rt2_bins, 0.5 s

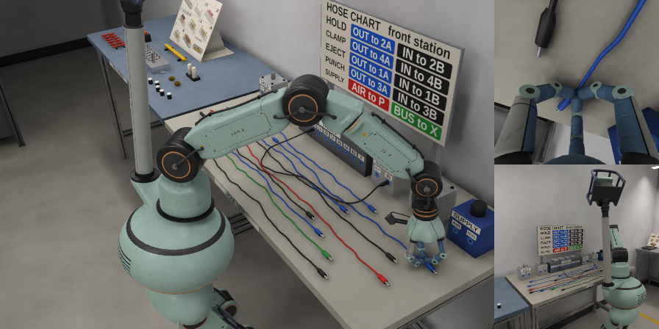R 436 -463 2, 1 -13 -99, 100 1 1, 4, tips 0 -12 134, 9 6 133, -5 4 134. Base. Camera -385 -1133 1004, 36 75 -56, 88 -48 -7

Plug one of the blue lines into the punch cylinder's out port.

0 131 128 161 128 128 128 255 128 131 127 125 126 126 128 128 126 128 128 128
